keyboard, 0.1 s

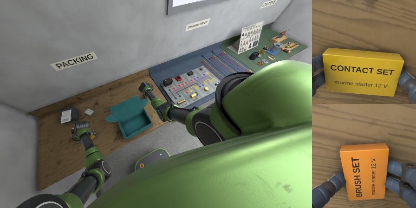R -84 901 627, -16 98 14, -70 -1 -72, 47, tips 0 -30 145, 12 35 146, -12 33 146. L -569 902 187, -7 99 9, -76 1 -65, 84, tips 0 49 145, 12 -53 147, -12 -53 147. Base. Camera 919, 0 87 50, 100 0 0

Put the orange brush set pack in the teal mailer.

R> r6 x15 L> r7 x15
